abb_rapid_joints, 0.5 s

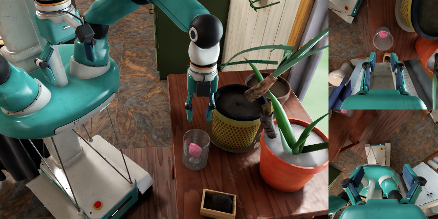R joints -28 15 87 -18 88 30, 417 -117 374, 0 0 -100, 0 -100 0, 96. L joints -14 52 54 -18 76 148, 624 97 210, 5 -6 -100, 77 64 0, 38. Torso joints 499. Camera 910 -362 711, -50 55 -67, 75 66 -2
T_ROB_R: MoveAbsJ [-28.2,14.5,87.3,-17.6,88.1,30.3], vmax, fine, tool0;
T_ROB_R: g_MoveTo 96.0;
T_ROB_L: MoveAbsJ [-14.4,52.1,53.7,-17.6,76.2,148.3], vmax, fine, tool0;
T_ROB_L: g_MoveTo 37.6;
Set_torso [499.4];

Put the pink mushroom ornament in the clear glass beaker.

T_ROB_L: MoveAbsJ [-15.3,52.2,48.3,-17.2,81.7,147.6], vmax, fine, tool0;
